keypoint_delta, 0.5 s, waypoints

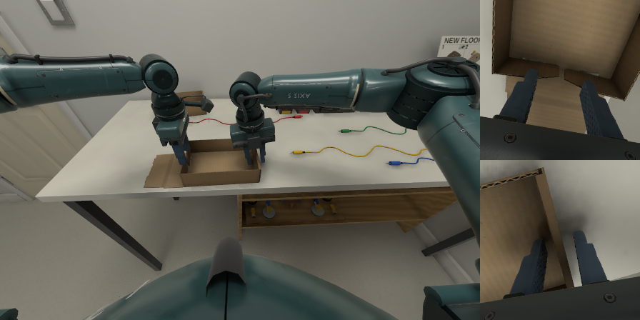R 47 349 367, 16 99 1, 98 -16 7, 30. L -157 315 354, 1 100 1, 7 1 -100, 47. Base. Camera 1225, 0 69 72, 100 0 0

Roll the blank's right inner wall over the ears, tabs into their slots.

R516451502493496500434512496 L491482500513499482487500515 B500500500
